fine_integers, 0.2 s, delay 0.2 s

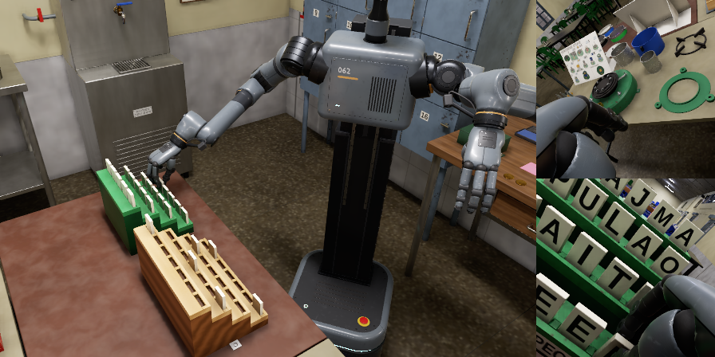R 320 -608 67, 18 -11 -98, 79 -58 21, 2, tips 16 36 123, 24 55 125, 6 54 124, -14 43 56. L 519 277 380, 0 0 -100, -100 0 0, 96, tips 17 13 122, 29 -106 123, 6 -107 125, -18 -107 121. Camera 1431 130 954, -79 -26 -56, -32 95 1
31994,-60839,6682,26433,13331,1648,174,1643,3636,12323,2418,5479,12458,560,5441,12403,-1357,4289,5602,51864,27706,37975,22213,-22211,0,9600,1685,1262,12196,2906,-10596,12349,560,-10688,12460,-1799,-10703,12099

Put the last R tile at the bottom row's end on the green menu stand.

32023,-60822,6475,26419,13334,1650,602,1626,3388,12362,2425,5760,12470,560,5713,12436,-1347,4294,5593,51885,27725,37962,22220,-22203,-3,9600,1684,1262,12196,2906,-10596,12349,560,-10688,12460,-1799,-10703,12099
